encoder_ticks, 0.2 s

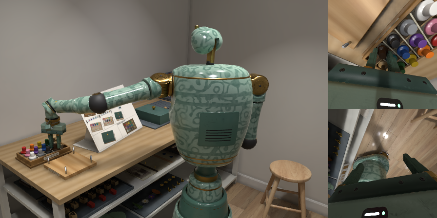R joints 1 -1 -4 101 38 -117 43, 351 -216 691, 0 0 -100, 0 -100 0, 110. L joints 114 119 -114 63 115 -93 -41, 90 772 897, 1 0 -100, 26 97 1, 27. Torso joints 336. Base. Camera -1333 388 1573, 94 -11 -32, -11 -99 2
2064,2040,2002,3193,2483,714,2540,110,3346,3403,748,2769,3352,991,1583,27,336,0,0,2048

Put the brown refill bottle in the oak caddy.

2064,2040,2002,3193,2483,714,2540,110,3344,3404,753,2770,3353,988,1584,27,336,0,0,2048
